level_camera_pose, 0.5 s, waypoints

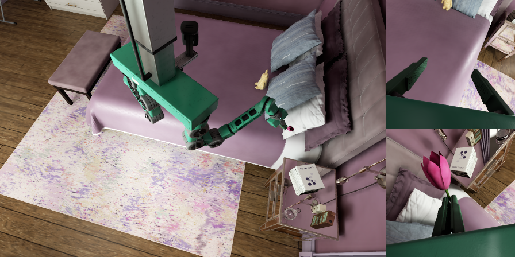R 584 1214 693, 65 72 -26, -68 39 -62, 4. L -263 1398 1156, 81 57 10, 9 3 -99, 104. Base. Camera 1648, 0 87 50, 100 0 0
R646803423565572474432539438004 L434850539581557510509503401104 B500500500

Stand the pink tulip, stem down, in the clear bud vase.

R655798375573554457441517421005
